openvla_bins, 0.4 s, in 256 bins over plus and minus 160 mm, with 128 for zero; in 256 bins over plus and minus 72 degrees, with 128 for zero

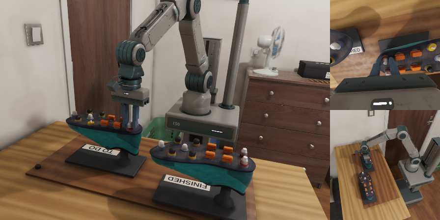R -114 42 770, -6 93 36, -93 -18 32, 24. Base. Camera 1334, 6 -93 -36

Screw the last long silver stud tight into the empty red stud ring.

128 128 128 133 44 96 56 128 128 128
